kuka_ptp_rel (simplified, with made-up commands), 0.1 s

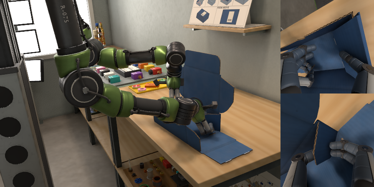R joints -5 -4 73 92 -37 50, 565 -93 822, 63 19 -75, -35 -80 -50, 0, tips 0 -4 131, 12 14 122, -12 14 126. L joints -27 12 80 -22 -99 -86, 464 17 866, -19 -25 -95, 31 90 -30, 60, tips 0 39 139, 12 -35 140, -12 -42 141. Torso joints 742. Base. Camera 42 -903 1301, 28 90 -33, 94 -32 -9

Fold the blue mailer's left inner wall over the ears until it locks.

R: GRIP(0.0)
L: PTP_REL {A1 -0.50, A2 -0.26, A3 0.21, A4 0.18, A5 -1.66, A6 9.96}
L: GRIP(63.0)
L: SET_thumb({thumb_x 0.0, thumb_y 1.3, thumb_z -0.2})
